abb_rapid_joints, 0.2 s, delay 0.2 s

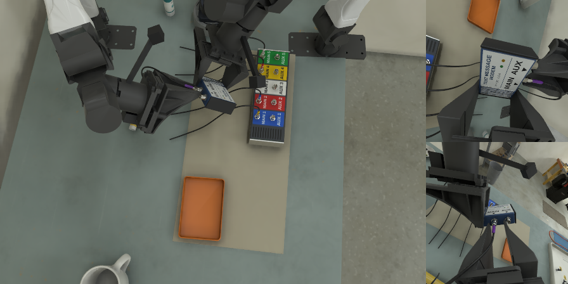R joints 23 -3 113 40 39 84, 296 -24 213, -2 84 -54, 73 38 57, 27. L joints 65 -17 124 35 98 -110, 268 7 167, 39 -49 -78, 1 -84 54, 60. Camera 614 36 929, -29 -2 -96, -5 100 -1
T_ROB_R: MoveAbsJ [23.1,-3.1,113.2,39.9,38.5,84.3], vmax, fine, tool0;
T_ROB_R: g_MoveTo 27.0;
T_ROB_L: MoveAbsJ [65.1,-16.9,123.8,34.9,98.3,-110.4], vmax, fine, tool0;
T_ROB_L: g_MoveTo 59.6;

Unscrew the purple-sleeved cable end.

T_ROB_R: MoveAbsJ [23.1,-5.1,114.7,40.1,38.6,84.1], vmax, fine, tool0;
T_ROB_R: g_MoveTo 22.0;
T_ROB_L: g_MoveTo 49.5;
